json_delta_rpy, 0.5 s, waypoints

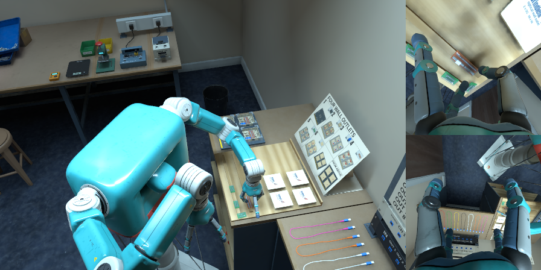R 382 -172 1314, 0 0 -100, 0 100 0, 126, tips 0 -73 123, 72 0 123, 0 72 123, -72 0 123. L 370 271 882, 0 0 -100, 79 61 -1, 29, tips 0 21 123, 91 0 113, 0 -21 123, -98 0 106. Base. Camera 682 -598 2170, -38 62 -69, 88 47 -7

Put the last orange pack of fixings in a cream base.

{"right": {"position": {"x": 0.0, "y": -0.1, "z": 0.0}}, "left": {"position": {"x": -7.8, "y": 0.5, "z": -12.0}, "rotation": {"roll": -0.2, "pitch": -0.5, "yaw": -0.5}, "thumb": {"thumb_x": 0.0, "thumb_y": 0.3, "thumb_z": -0.2}, "index": {"index_x": 2.0, "index_y": 0.0, "index_z": -2.0}, "middle": {"middle_x": 0.0, "middle_y": -0.7, "middle_z": -0.7}, "ring": {"ring_x": 0.1, "ring_y": 0.0, "ring_z": -0.4}}, "base": {"forward": 0.0, "left": 0.1, "turn_left": 0.0}}
